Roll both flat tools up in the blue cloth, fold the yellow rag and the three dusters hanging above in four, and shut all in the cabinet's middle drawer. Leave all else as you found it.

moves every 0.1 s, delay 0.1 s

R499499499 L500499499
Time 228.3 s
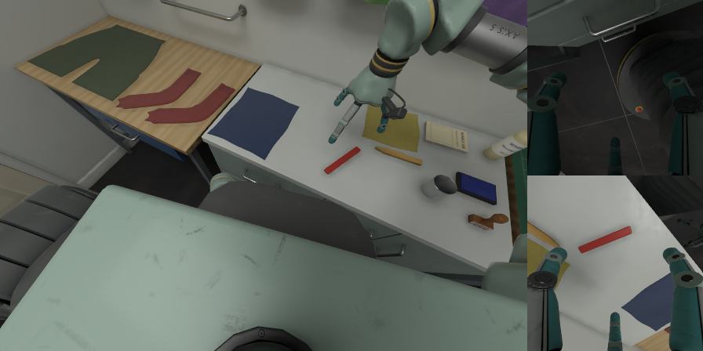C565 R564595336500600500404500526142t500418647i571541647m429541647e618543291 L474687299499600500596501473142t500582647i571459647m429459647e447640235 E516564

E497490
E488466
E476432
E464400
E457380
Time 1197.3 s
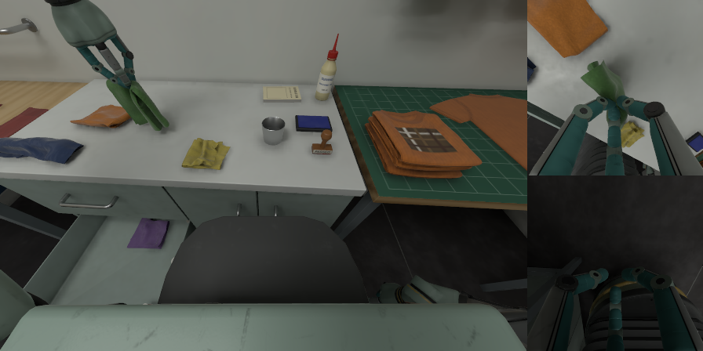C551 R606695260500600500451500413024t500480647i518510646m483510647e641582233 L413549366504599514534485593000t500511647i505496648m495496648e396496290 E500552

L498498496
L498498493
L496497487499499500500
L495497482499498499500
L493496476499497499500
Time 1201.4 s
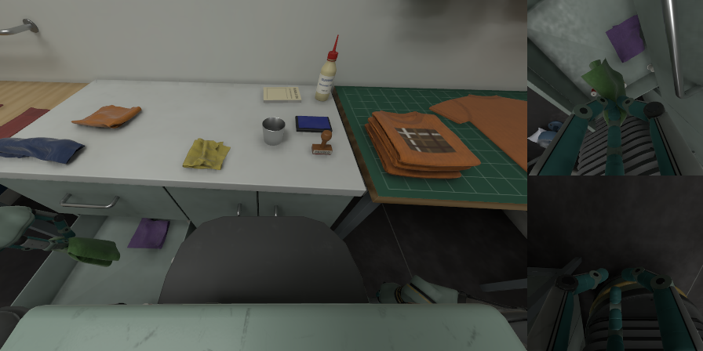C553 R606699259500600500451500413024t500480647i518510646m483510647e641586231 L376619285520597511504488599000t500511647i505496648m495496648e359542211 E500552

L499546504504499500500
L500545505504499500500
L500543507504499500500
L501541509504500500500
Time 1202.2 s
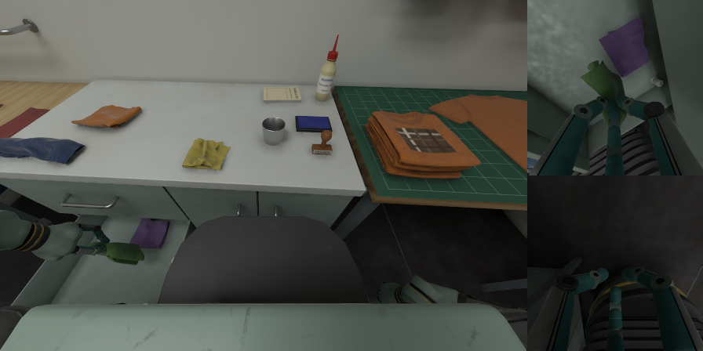C553 R606699259500600500451500413024t500480647i518510646m483510647e641586231 L376645291520596519503480598000t500511647i505496648m495496648e357548221 E500552

L501526514
L500521513
L500517510502500500500
L500512508
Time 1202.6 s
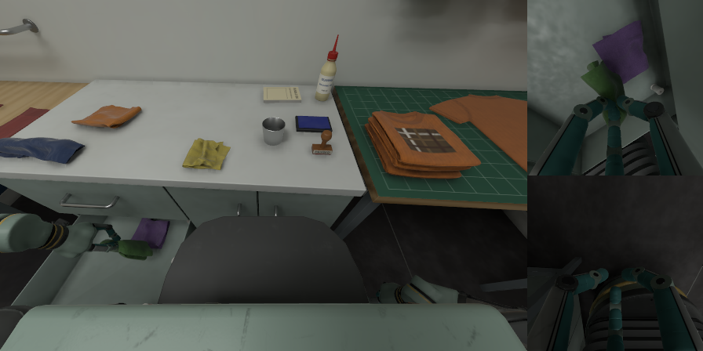C553 R606699259500600500451500413024t500480647i518510646m483510647e641586231 L376655296520595522503477597000t500511647i505496648m495496648e356553229 E500552

L501508505
hold
L500501501
hold
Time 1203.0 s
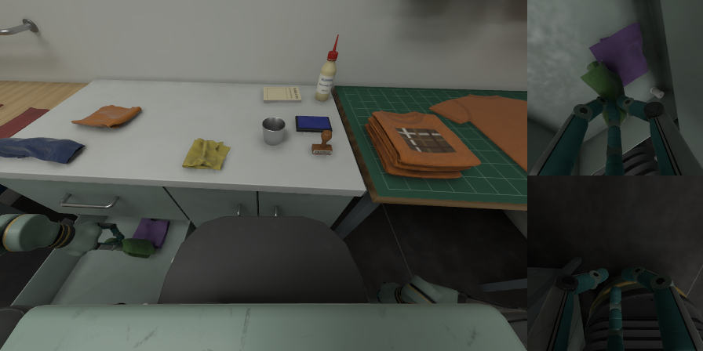C553 R606699259500600500451500413024t500480647i518510646m483510647e641586231 L376657298520595523503476597000t500511647i505496648m495496648e355554231 E500552

hold
hold
hold
hold
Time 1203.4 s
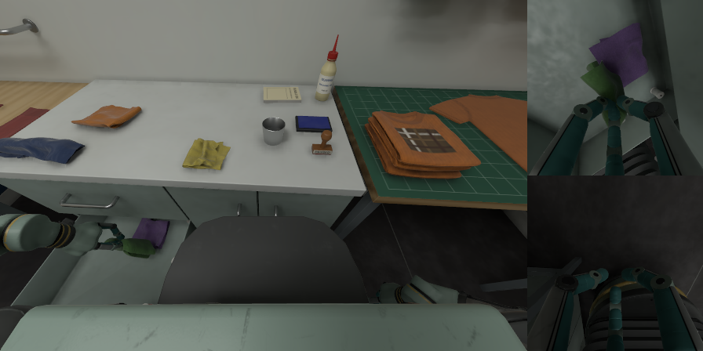C553 R606699259500600500451500413024t500480647i518510646m483510647e641586231 L376657298520595523503476597000t500511647i505496648m495496648e355555231 E500552

L501498500
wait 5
L500498494
L499498488499500500500
L496497479498500501500
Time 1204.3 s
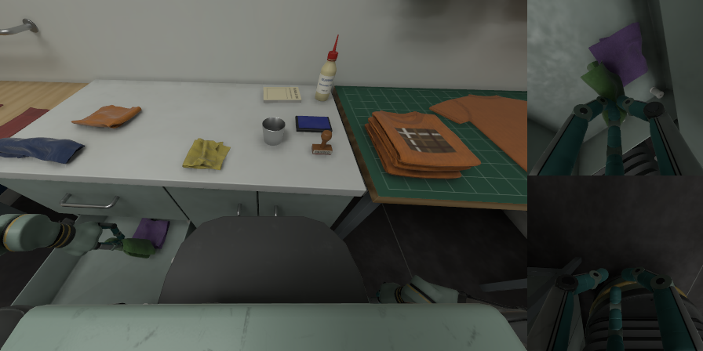C553 R606699259500600500451500413024t500480647i518510646m483510647e641586231 L376657297520595523503476597000t500511647i505496648m495496648e356554230 E500552

L495497472496500501500e500494482
L493497467496500500500
L494497466495501500500
L494498465495501500500
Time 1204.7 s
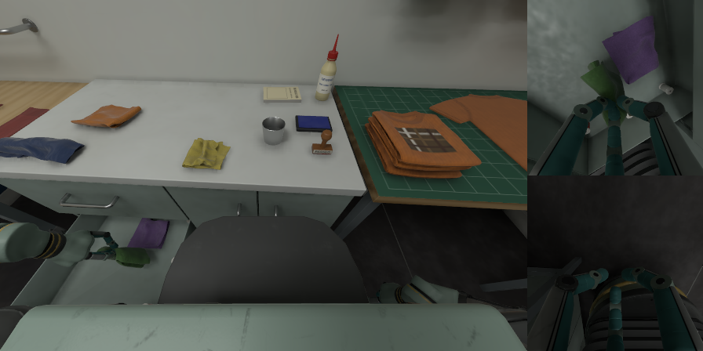C551 R606695261500600500451500413024t500480647i518510646m483510647e642582233 L375652289520596519503480598000t500511647i505496648m495496648e356547227 E500552

L494498465495501500500
L494499465495500501500
L494499466495500501500
L494501466495500501500
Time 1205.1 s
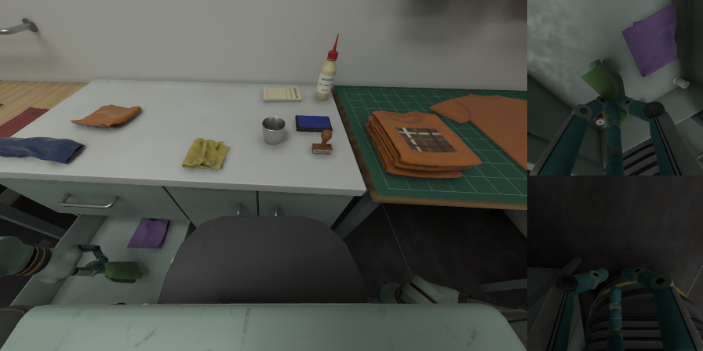C551 R606695261500600500451500413024t500480647i518510646m483510647e642582233 L373652278519597513504486599000t500511647i505496648m495496648e357544221 E500552

L494501466495501501500
L494502466495501501500
L494502467495501501500
L495502473496500501500e503495489
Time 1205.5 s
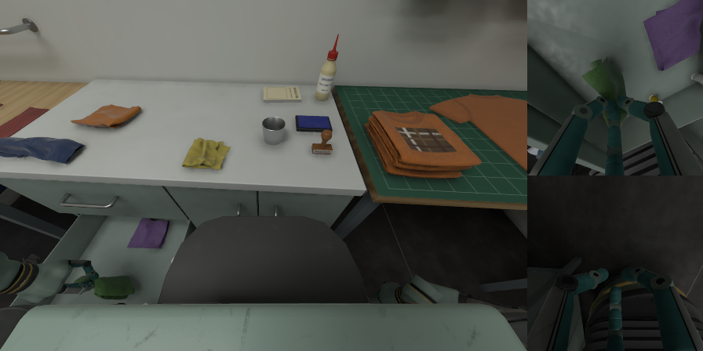C551 R606695261500600500451500413024t500480647i518510646m483510647e642582233 L371653267518598507505492600000t500511647i505496648m495496648e358541218 E500552

L497502479497500501500
hold
L500499494
hold
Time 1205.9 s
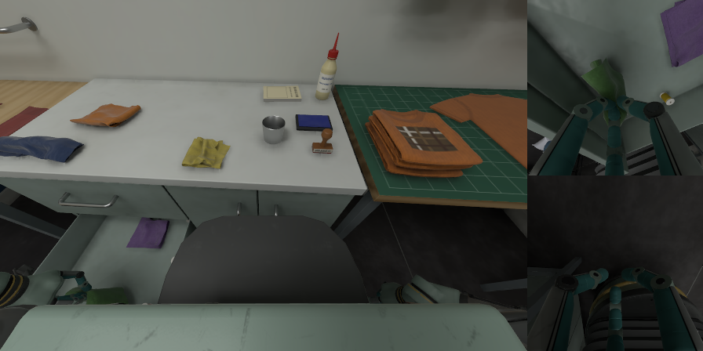C551 R606694261500600500451500413024t500480647i518510646m483510647e642581234 L370653262517598505505494600000t500511647i505496648m495496648e359539216 E500552

hold
L500499499
hold
hold
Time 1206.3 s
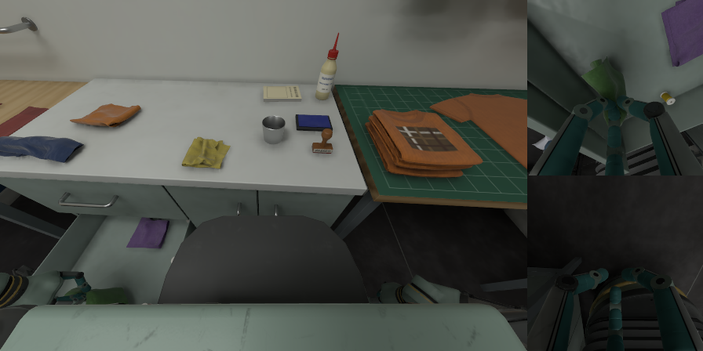C551 R606694261500600500451500413024t500480647i518510646m483510647e642581234 L370653262517598505505494600000t500511647i505496648m495496648e359539216 E500552

hold
hold
L500501502
L500504504
L500508508
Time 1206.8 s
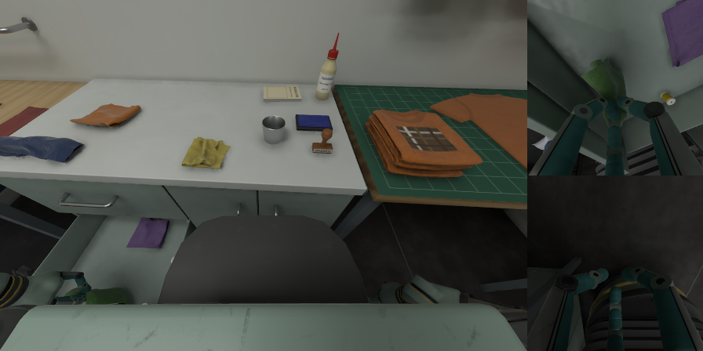C551 R606694261500600500451500413024t500480647i518510646m483510647e642581234 L370653262517598505505494600000t500511647i505496648m495496648e359539216 E500552

L501511511
L501511514
L502510516
L502508518501500500500
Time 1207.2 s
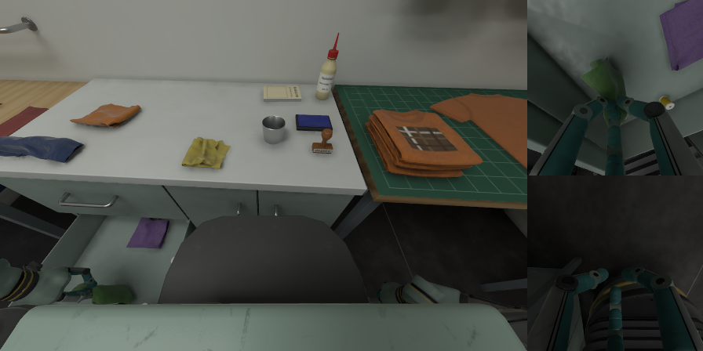C551 R606694261500600500451500413024t500480647i518510646m483510647e642581234 L370657266517598505505494600000t500511647i505496648m495496648e358543221 E500552

L503506520
L502505520
L503505520501500500500
L503506519502500500500
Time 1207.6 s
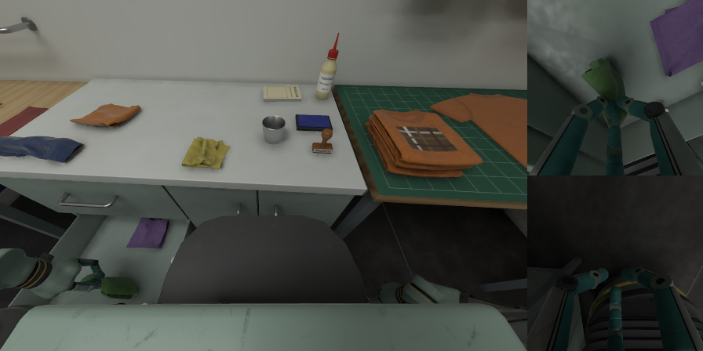C551 R606694261500600500451500413024t500480647i518510646m483510647e642581233 L371659273518598505505494600000t500511647i505496648m495496648e357546226 E500552

L503508519503499500500
L503509518503499500500
L504510517503500500500
L503510516503500500500
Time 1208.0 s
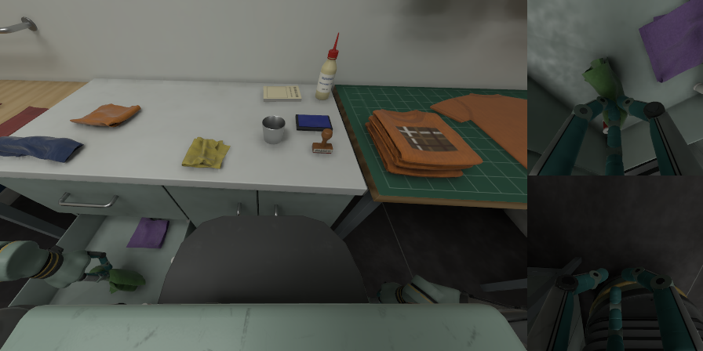C551 R606694261500600500451500413024t500480647i518510646m483510647e642581233 L372662279518598508504491600000t500511647i505496648m495496648e356548229 E500552

L503510514503500500500
L502509511
L502507508502500500500
hold
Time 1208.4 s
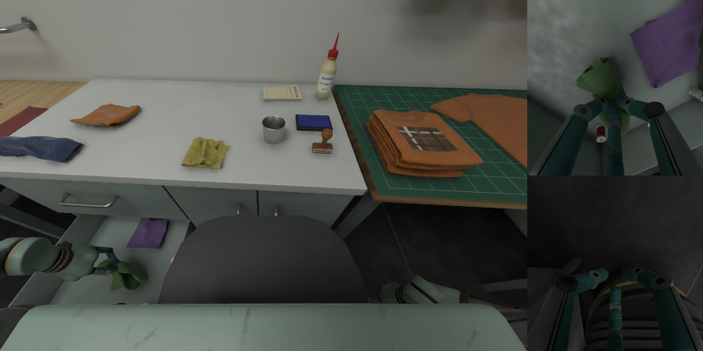C551 R606694261500600500451500413024t500480647i518510646m483510647e642581233 L372666283518598511504488599000t500511647i505496648m495496648e356552234 E500552

hold
hold
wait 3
L500497500
L500494499
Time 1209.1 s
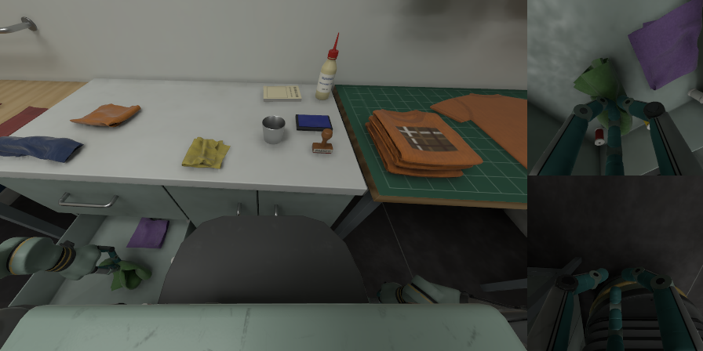C551 R606694261500600500451500413024t500480647i518510646m483510647e642581233 L373666284518598512504487599000t500511647i505496648m495496648e356552235 E500552

L501490498499500500500
L501486497
L501482496
L500479495499500500500
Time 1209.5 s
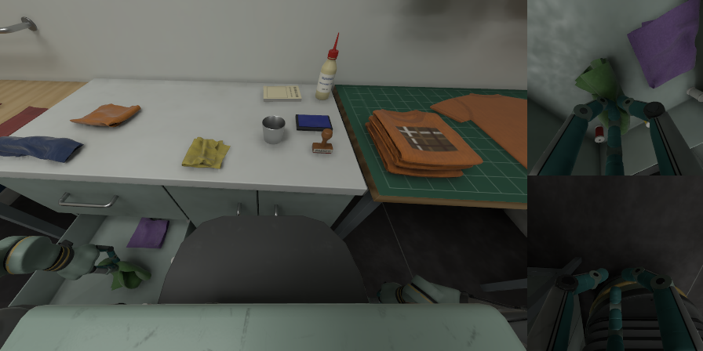C551 R606694261500600500451500413024t500480647i518510646m483510647e642581233 L373664284518598511504488599000t500511647i505496648m495496648e356551233 E500552

L501477495498500500500
L501477494
L502479496498498500500
L502483497497496499500
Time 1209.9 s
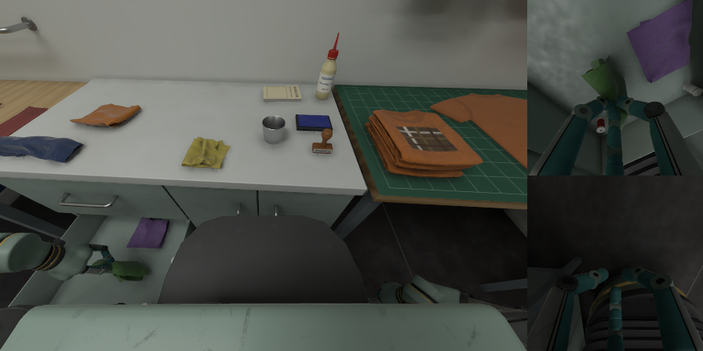C551 R606694261500600500451500413024t500480647i518510646m483510647e642581233 L373657282518598509504490599000t500511647i505496648m495496648e356547228 E500552

L503486499497492499500
L503488499496490498500
L503489500496488498500
L503489500496487498500
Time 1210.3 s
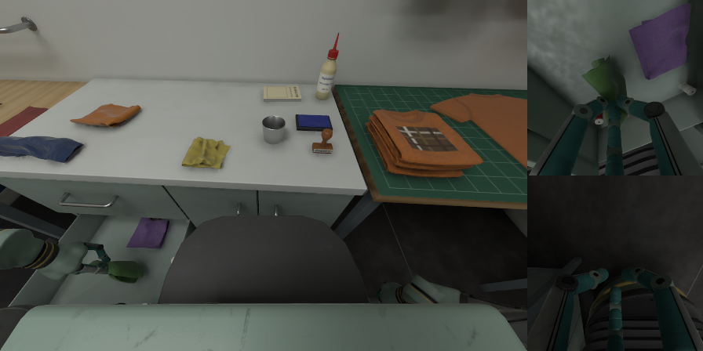C551 R606694261500600500451500413024t500480647i518510646m483510647e642581233 L374652282518598507496494600000t500511647i505496648m495496648e357546226 E500552

L503490500497487498500
L503491500497487498500
L503492501497487497500
L503493501496487497500i477514483
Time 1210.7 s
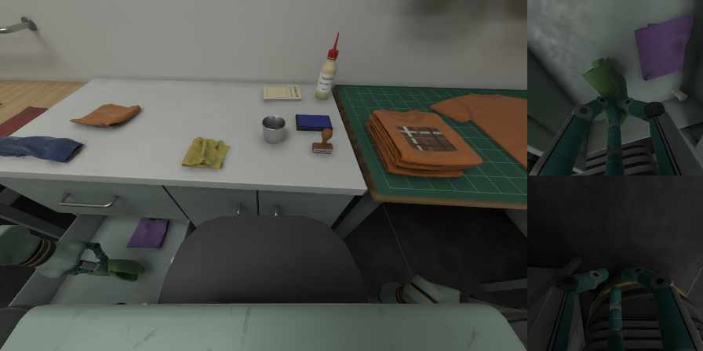C551 R606694261500600500451500413024t500480647i518510646m483510647e642581233 L375650282520598506481498598000t500511647i505496648m495496648e357545226 E500552

Re499500500 L503493501496487497500e500503497
L503494500496487498500
L503494500497487498500
L503496500496487498500
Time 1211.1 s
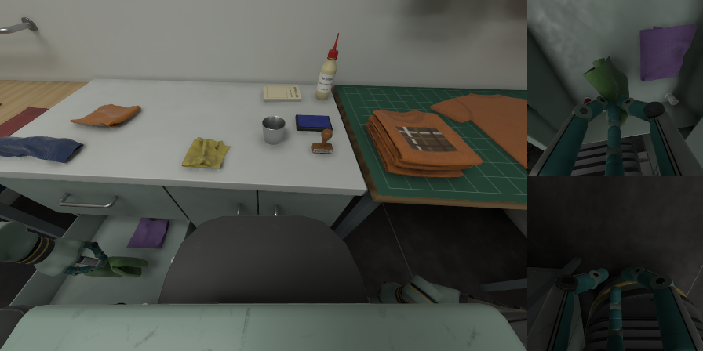C551 R606694261500600500451500413024t500480647i518510646m483510647e642581233 L376648282522597505467503594000t500511647i505496648m495496648e357546225 E500552

L504496501496487498500
L504497501496487498500
L503497501496487498500
L503498501496487497500
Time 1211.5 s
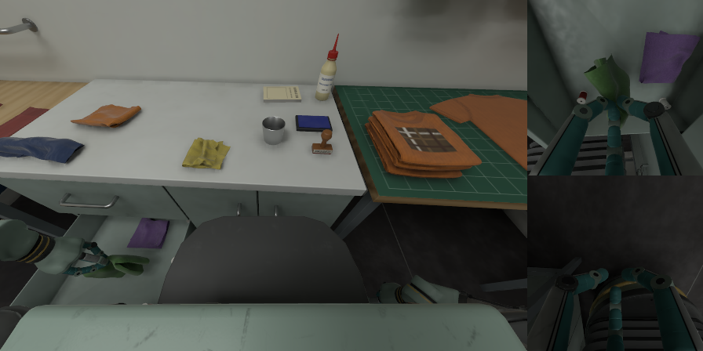C551 R606695261500600500451500413024t500480647i518510646m483510647e642582233 L377648283524597504453508588000t500511647i505496648m495496648e357546225 E500552

L503498500496487497500
L503499500496487497500
L503499500496488497500
L503499500496488497500
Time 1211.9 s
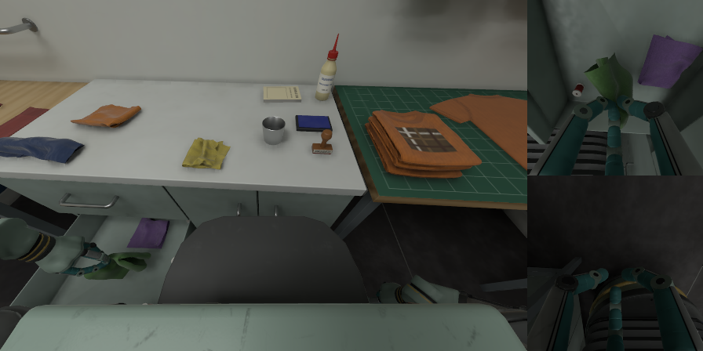C551 R606695261500600500451500413024t500480647i518510646m483510647e642582233 L378647283526596503441513580000t500511647i505496648m495496648e357547226 E500552

L503500501495488497500
L503500501495487497500
L503500501495487497500
L502499500496487497500
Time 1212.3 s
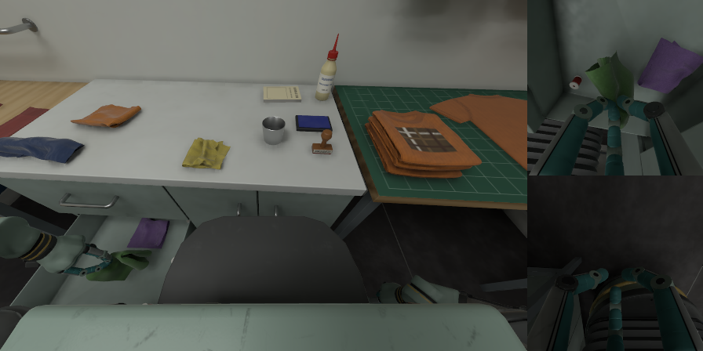C551 R606695261500600500451500413024t500480647i518510646m483510647e642582233 L379648283529596502431519570000t500511647i505496648m495496648e356547227 E500552

L503499500496488497500
L502500500496488497500
L503500500495488496500
L503500500495487496500
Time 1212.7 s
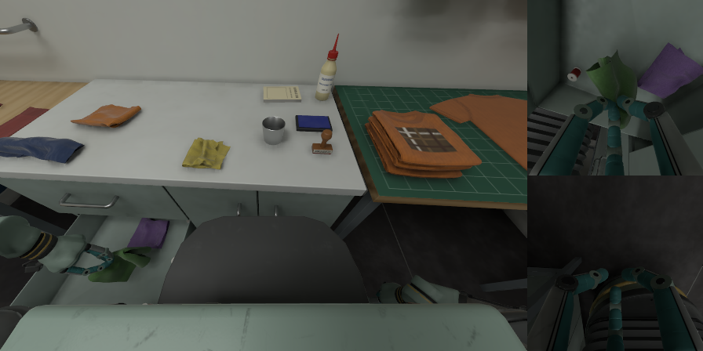C551 R606695261500600500451500413024t500480647i518510646m483510647e642582233 L379648283532595502423525559000t500511647i505496648m495496648e356548228 E500552

L503500500495487496500
L503501500496488497500
L503501501496488497500
L503501501495488497500
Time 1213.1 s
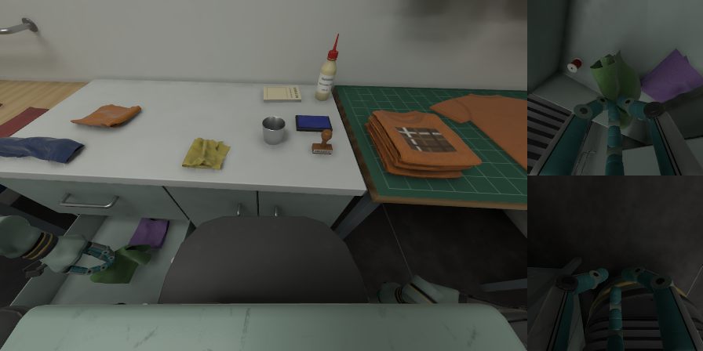C551 R606695261500600500451500413024t500480647i518510646m483510647e642582233 L380648284536593502417531546000t500511647i505496648m495496648e356548229 E500552

L503501500495488496500
L503501500494488495500
L503502500494489495500
L502502500494489495500
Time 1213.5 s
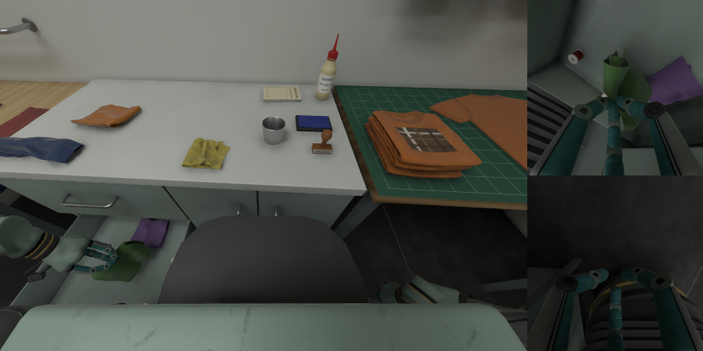C551 R606695261500600500451500413024t500480647i518510646m483510647e642582233 L381649284540592501413538533000t500511647i506496648m495496648e356549230 E500552

L502503500495490495500
L503503500495490496500
L503503501496491496500
L503503500496491496500
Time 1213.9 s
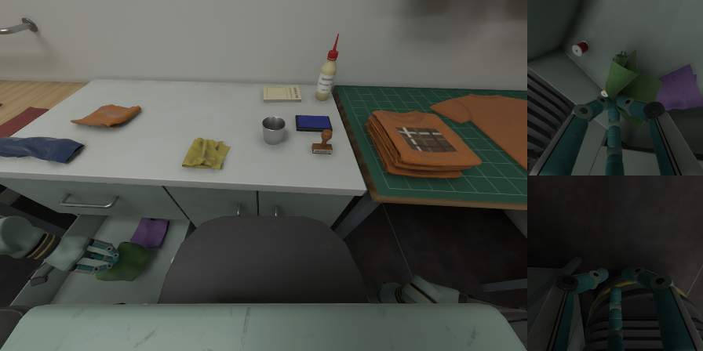C551 R606695261500600500451500413024t500480647i518510646m483510647e642582233 L382650284545589501412544520000t500511647i506496648m495496648e356550232 E500552

L502503500496492496500
L501503500496493497500
L502502500497494498500
L501501500498495498500
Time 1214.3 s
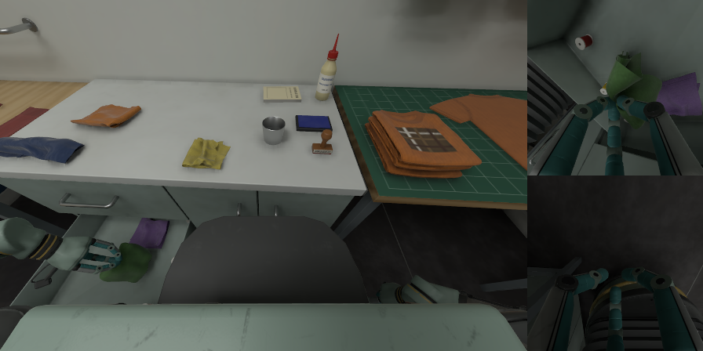C551 R606695261500600500451500413024t500480647i518510646m483510647e642582233 L383652284548587501413548510000t500511647i506496648m495496648e356551233 E500552

L501500500
L501500500499498499500
hold
hold
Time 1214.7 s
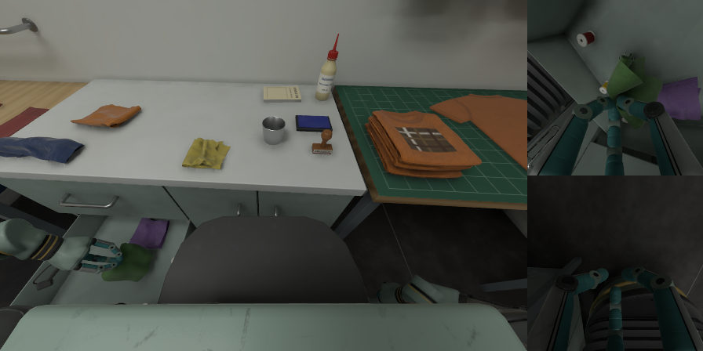C551 R606695261500600500451500413024t500480647i518510646m483510647e642582233 L383652284550587501413550506000t500511647i506496648m495496648e356551234 E500552

hold
hold
hold
hold
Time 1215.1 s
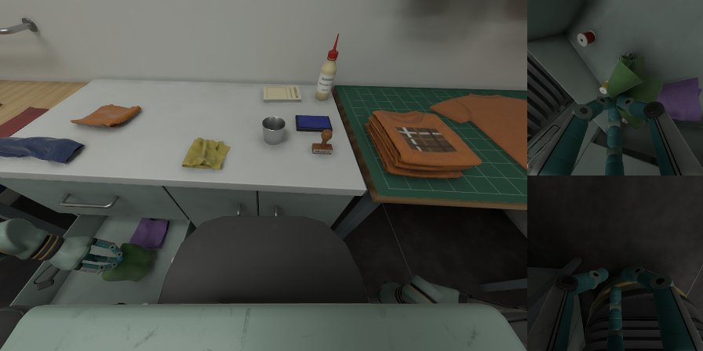C551 R606695261500600500451500413024t500480647i518510646m483510647e642582233 L383652284550587501413550506000t500511647i506496648m495496648e356551234 E500552

hold
hold
hold
hold
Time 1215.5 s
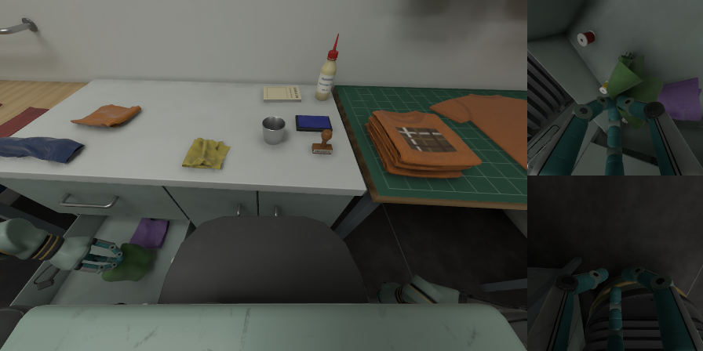C551 R606695261500600500451500413024t500480647i518510646m483510647e642582233 L383652284550587501413550506000t500511647i506496648m495496648e356551234 E500552

hold
hold
hold
L496499500
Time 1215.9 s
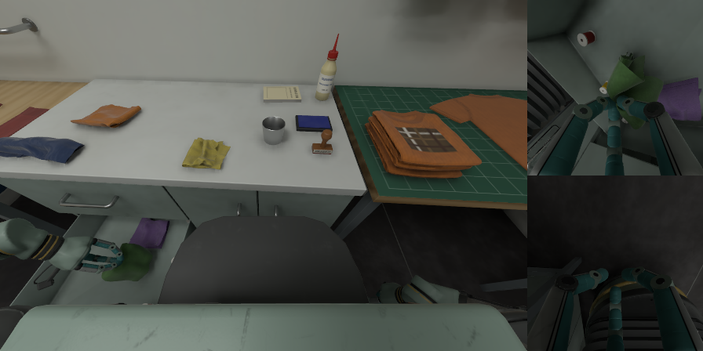C551 R606695261500600500451500413024t500480647i518510646m483510647e642582233 L383652284550587501413550506000t500511647i506496648m495496648e356551234 E500552

L492498500
L485498501501499501500
L479497501501499502500
L474497501501499503500
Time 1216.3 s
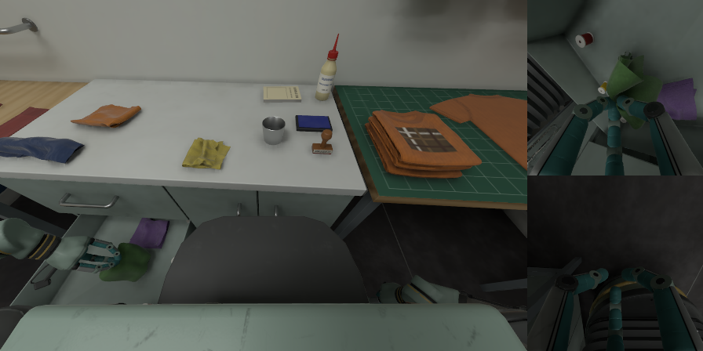C551 R606695261500600500451500413024t500480647i518510646m483510647e642582233 L379652285549587502413549505000t500511647i506496648m495496648e356551234 E500552

L471498501501500504500
L470498502501500504500
L469498502501500504500
L469498502501500504500
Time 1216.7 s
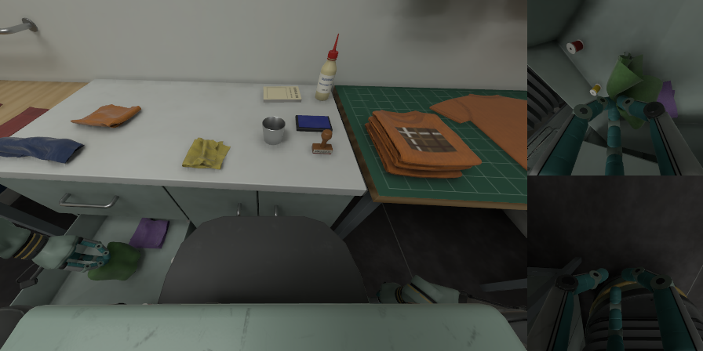C551 R606695261500600500451500413024t500480647i518510646m483510647e642582233 L370652285545589503411545506000t500511647i506496648m495496648e356551234 E500552

L469498502501500504500
L469499502501500504500
L469499501501500504500
L469499501500500505500
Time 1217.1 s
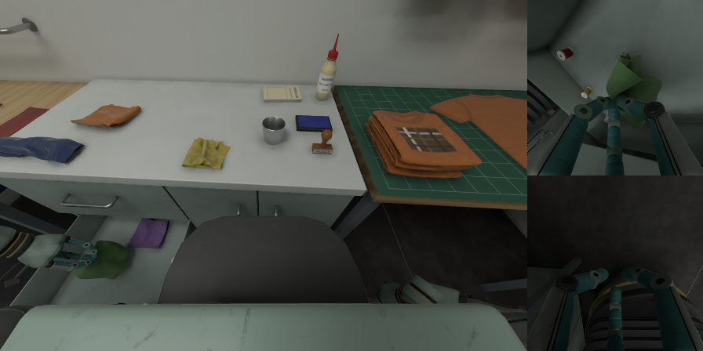C551 R606695261500600500451500413024t500480647i518510646m483510647e642582233 L359652286542591503409541506000t500511647i506496648m495496648e356552235 E500552

L470500501500500505500
L470501502500500505500
L470502501501500505500
L470502501501499506500
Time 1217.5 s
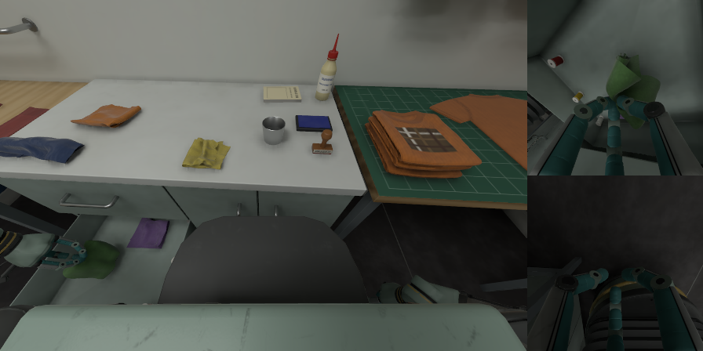C551 R606695261500600500451500413024t500480647i518510646m483510647e642582233 L351652286538593503407537506000t500511647i506496648m495496648e356553237 E500552

L470503501501499506500
L472503502500499505500
L475503501500500505500
L481502501
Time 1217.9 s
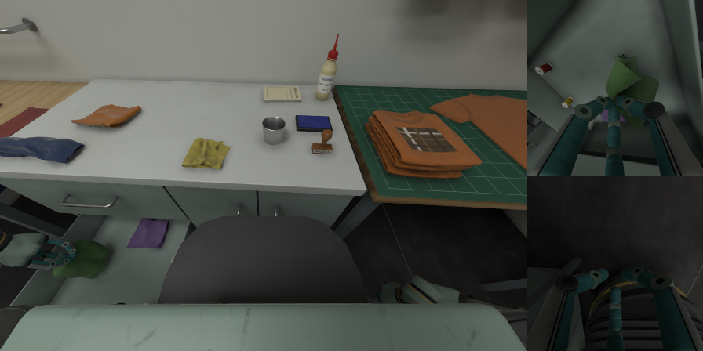C551 R606695261500600500451500413024t500480647i518510646m483510647e642582233 L340654287531595504405531505000t500511647i506496648m495496648e356555241 E500552

L486502500500500503500
L492500500
hold
hold
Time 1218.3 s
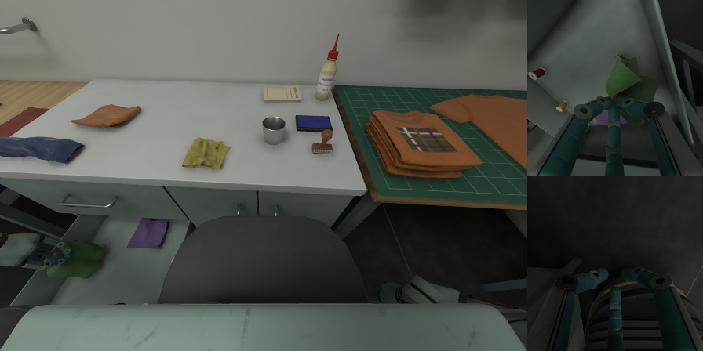C551 R606695261500600500451500413024t500480647i518510646m483510647e642582233 L336655287529596504404529505000t500511647i506496648m495496648e356556242 E500552

hold
hold
hold
hold
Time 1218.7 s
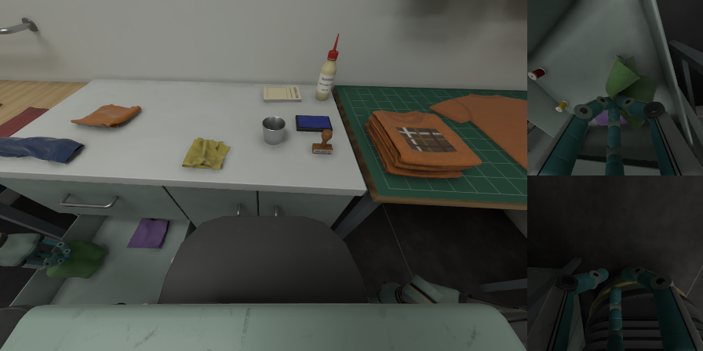C551 R606695261500600500451500413024t500480647i518510646m483510647e642582233 L336655287529596504404529505000t500511647i506496648m495496648e356556242 E500552

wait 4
L502501499
L505503499
L509507499500500502500
L513509499
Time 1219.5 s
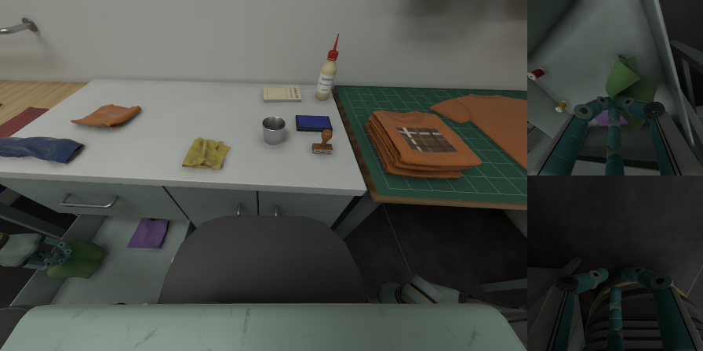C551 R606695261500600500451500413024t500480647i518510646m483510647e642582233 L337656287529596504404529505000t500511647i506496648m495496648e356556242 E500552

L517508498500500504500
L519507498500500504500
L521504498500500506500
L522503498500500506500
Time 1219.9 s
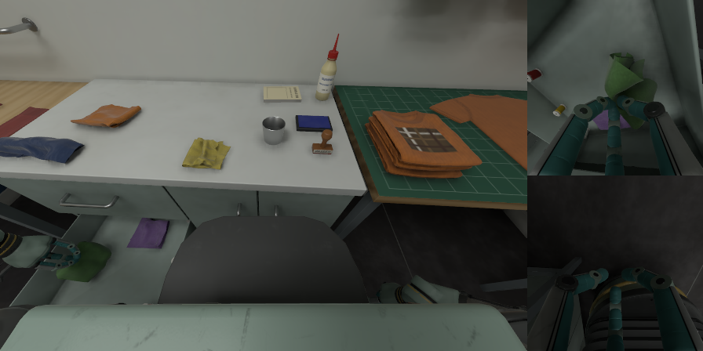C551 R606695261500600500451500413024t500480647i518510646m483510647e642582233 L342659287525597504403525505000t500511647i506496648m495496648e356555241 E500552

L523502498500500506500
L523501498500500506500
L524501498500500506500
L524501498500500506500
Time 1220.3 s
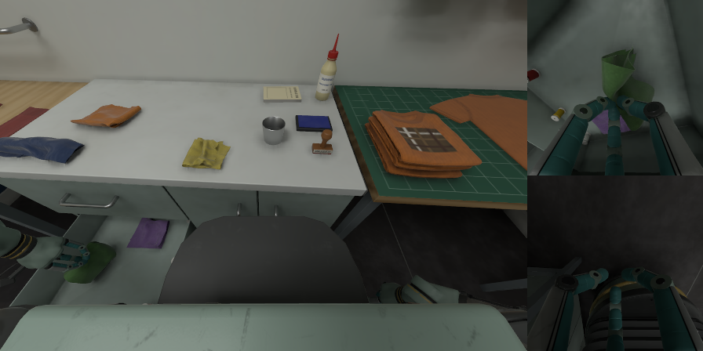C551 R606695261500600500451500413024t500480647i518510646m483510647e642582233 L349660287518598504402518505000t500511647i506496648m495496648e356553237 E500552

L524501498500500506500
L524502498499500506500
L523502498499500506500
L523503498499500505500
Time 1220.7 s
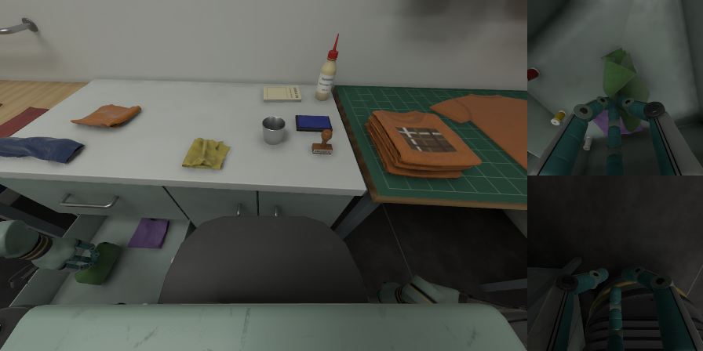C551 R606695261500600500451500413024t500480647i518510646m483510647e642582233 L357661286511599503401511505000t500511647i506496648m495496648e356552236 E500552

L522504499500500505500
L522504499500500505500
L521504498499500505500
L519504498499500505500
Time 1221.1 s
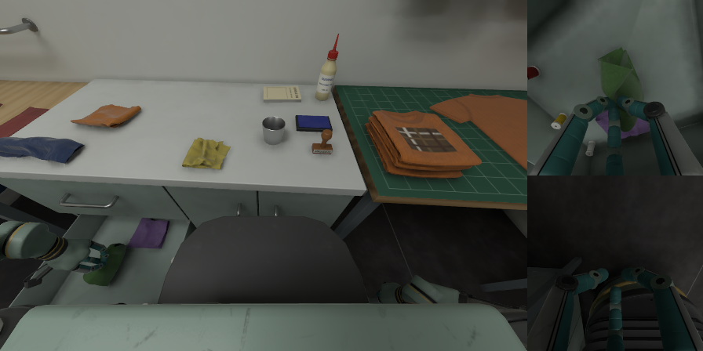C551 R606695261500600500451500413024t500480647i518510646m483510647e642582233 L364663286505600503400505505000t500511647i506496648m495496648e356552236 E500552

L515503498
L510502499500500503500
L506501499
hold
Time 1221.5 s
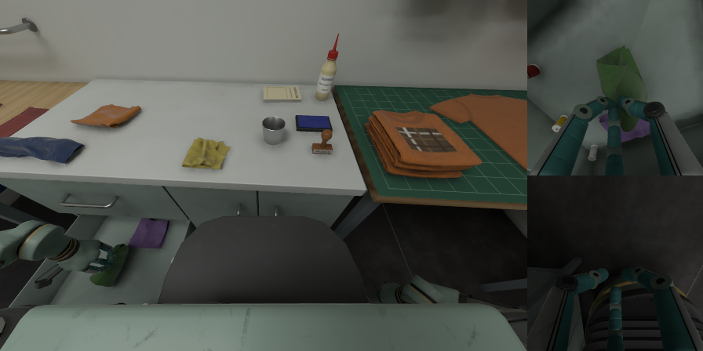C551 R606695261500600500451500413024t500480647i518510646m483510647e642582233 L368664286502600502400502505000t500511647i506496648m495496648e356553237 E500552

hold
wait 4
L503500499
L506502499500500501500
L512505498
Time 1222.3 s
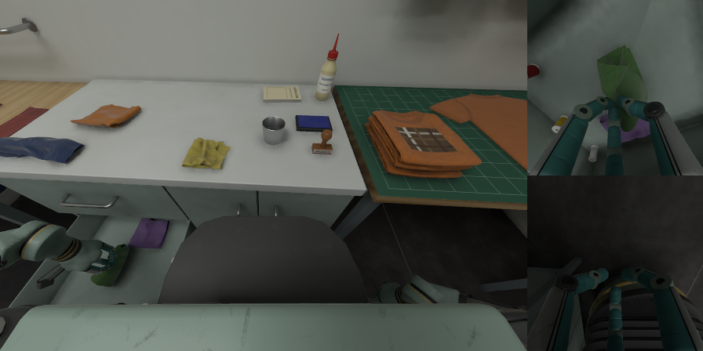C551 R606695261500600500451500413024t500480647i518510646m483510647e642582233 L369664286502600502400501505000t500511647i506496648m495496648e356553238 E500552

L516508498499499502500
L519510497499499502500
L519511497499500503500
L519512497
